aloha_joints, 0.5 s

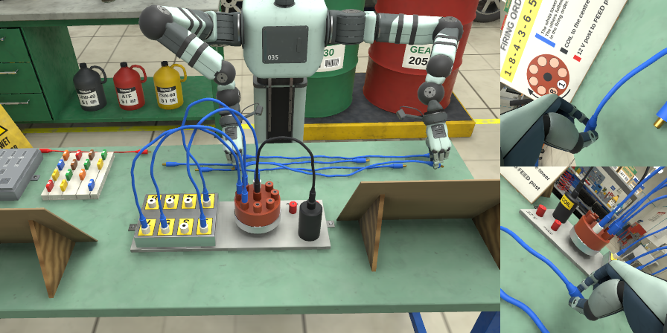R joints 121 34 45 129 46 37 -2, 471 -141 54, 8 12 -99, 100 -3 8, 3, tips 13 28 104, 14 49 105, 6 38 53, -9 36 48. L joints 99 83 77 113 56 26 -71, 473 418 54, 0 18 -98, -100 0 0, 3, tips 12 -28 104, 13 -51 105, 6 -38 53, -8 -36 47. Torso joints 693. Base. Camera 1477 -87 856, -78 -2 -63, -1 100 -2
[1.734, 1.443, 1.339, 1.973, 0.973, 0.453, -1.231, 0.04, 0.012, -0.028, 0.104, 0.013, -0.051, 0.105, 0.006, -0.038, 0.053, -0.008, -0.036, 0.047, 2.108, 0.590, 0.784, 2.251, 0.795, 0.649, -0.037, 0.04, 0.013, 0.028, 0.104, 0.014, 0.049, 0.105, 0.006, 0.038, 0.053, -0.009, 0.036, 0.048, 0.693, 0.000, 0.000, 0.000]

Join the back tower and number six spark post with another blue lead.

[1.696, 1.321, 1.353, 1.922, 0.836, 0.242, -1.019, 0.00, 0.014, -0.037, 0.101, 0.014, -0.042, 0.102, 0.005, -0.038, 0.053, -0.008, -0.036, 0.047, 1.985, 1.088, 0.730, 2.200, 0.230, 0.591, -0.604, 0.00, 0.015, 0.048, 0.095, 0.017, 0.028, 0.095, 0.006, 0.038, 0.053, -0.009, 0.036, 0.047, 0.694, 0.000, 0.000, 0.000]
